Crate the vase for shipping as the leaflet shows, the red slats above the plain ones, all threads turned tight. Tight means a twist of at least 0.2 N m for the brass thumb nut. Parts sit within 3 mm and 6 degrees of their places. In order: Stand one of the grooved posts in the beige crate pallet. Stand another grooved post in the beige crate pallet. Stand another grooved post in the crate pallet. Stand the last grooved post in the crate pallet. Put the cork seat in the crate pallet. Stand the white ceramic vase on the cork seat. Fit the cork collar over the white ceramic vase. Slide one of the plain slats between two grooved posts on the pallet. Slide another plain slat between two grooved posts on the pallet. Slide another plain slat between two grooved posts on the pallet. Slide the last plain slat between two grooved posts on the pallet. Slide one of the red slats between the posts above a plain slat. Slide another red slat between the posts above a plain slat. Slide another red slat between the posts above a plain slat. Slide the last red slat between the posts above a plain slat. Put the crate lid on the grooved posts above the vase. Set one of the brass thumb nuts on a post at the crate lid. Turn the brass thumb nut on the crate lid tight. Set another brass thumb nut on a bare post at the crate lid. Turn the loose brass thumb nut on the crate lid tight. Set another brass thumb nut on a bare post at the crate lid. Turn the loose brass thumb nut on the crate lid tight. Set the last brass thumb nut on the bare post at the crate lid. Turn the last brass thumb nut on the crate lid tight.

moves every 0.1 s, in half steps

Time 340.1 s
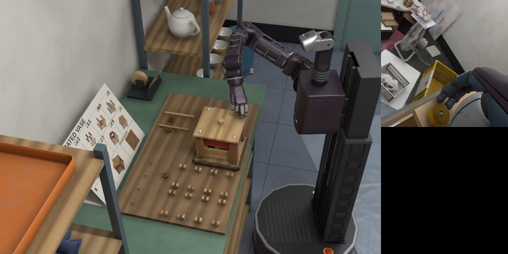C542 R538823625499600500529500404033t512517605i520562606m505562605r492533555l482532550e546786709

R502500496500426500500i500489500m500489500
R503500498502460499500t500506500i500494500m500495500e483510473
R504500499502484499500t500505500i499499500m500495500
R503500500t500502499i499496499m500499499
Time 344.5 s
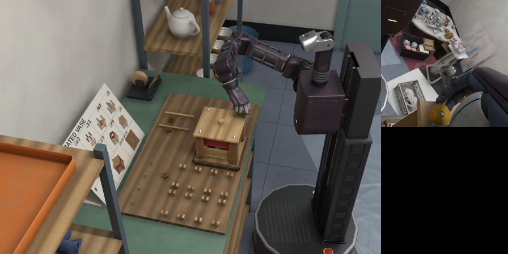C542 R538823625500600500562500421023t513522604i520558605m505557605r492534555l482533550e541791703

Rt500497500i500496500m500498500
Ri500495500m500502500r500501500
Rt500505499i500499499m500497499
R500500500500522500500t501511498i499496499m500494498r500500498l501500498e511488516
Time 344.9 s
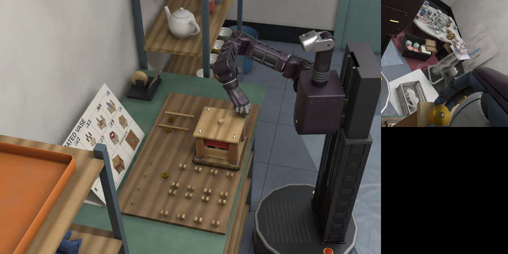C542 R538823624500600501561500421021t513522604i520555605m505556605r492534555l482533550e541791702

R500500500500566500500t501512498m500493498
R502500499498600501500t501509498i499496499r500500497e550450558
R502500499498614501500t500509498i499494498l500500498
R500498497498612501500t501510497m500493497r500500498
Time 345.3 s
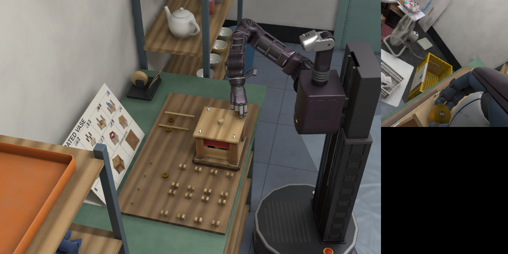C542 R538823625500600501497501400019t513524604i520555605m505556605r492534552l482533547e549782711

R500498497498608501500t501511497m500492497r500500498l500500498e568394496
R500500497498604501500r500500498
R502498496500602500500r500500498l501501498e563392446
R500498497500604500500r500500498
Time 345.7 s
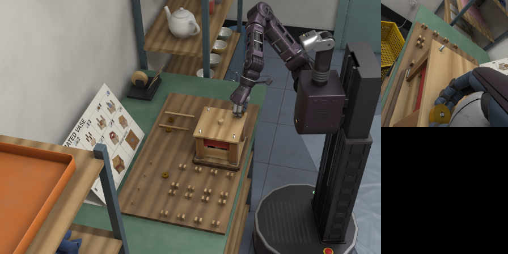C542 R538823624500600501430501428019t512523604i520555605m506556605r492533550l482534545e562760706

R500500497500608500500
R500500497498614501500r500501498l500501499e539428389
R500500497498616501500e529448384
R500498497501618502500e513470386
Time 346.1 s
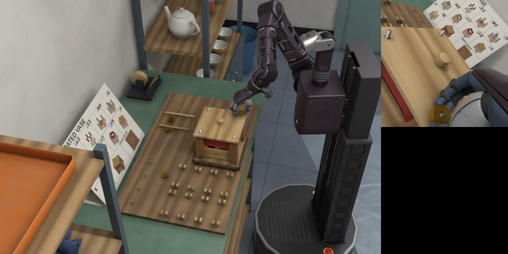C542 R538823624500600500400500501019t513523604i520555605m506556605r492534548l482535543e570746685

R500500497500616500500
R500500497500610500500t501509498i499496499m499494498r500501499l500500499
R502498499501578502500t500504499i500498499m500498499r500501500l500500499
R502498499501538502500t500499500i500501500m500501500r500499500l500500501
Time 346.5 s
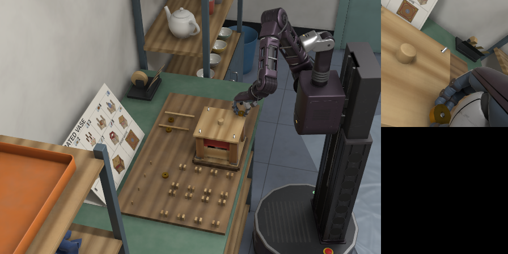C542 R538823624500600500421500561020t512523604i520555605m505557605r492535548l482535543e571744666

R502500499500508500500t501497500i500503500m500503500r500499500l500500501
R502500499500486500500t501495500i500505500m500504500
R500500500500448500500
R500500500500414500500i500503500m500503500r500500502l500500501e492502579
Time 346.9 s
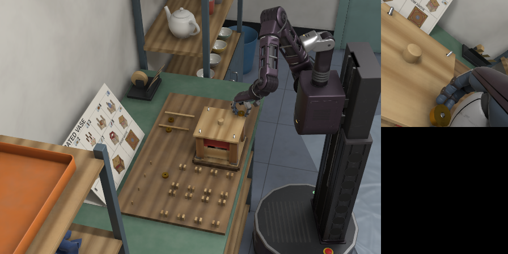C542 R538823624500600500410500543029t513518604i520560605m506561606r492534548l482535544e571744669

R501500502499394498500t500498500i500502500r500499503l500499503
R503500500499390498500r500500506e477528614
R502500499500388500500l500499504
R502500499500388500500
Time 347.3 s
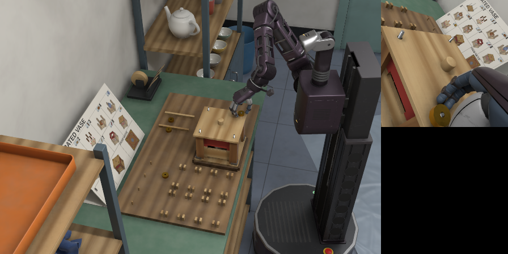C542 R538823624500600501406500466032t513517604i520561605m505562605r492534554l482534548e566749691

R500500500500392500500r499500502l501499503
R500500500500394500500
R499500498499396498500r500500501
R499500498499396498500
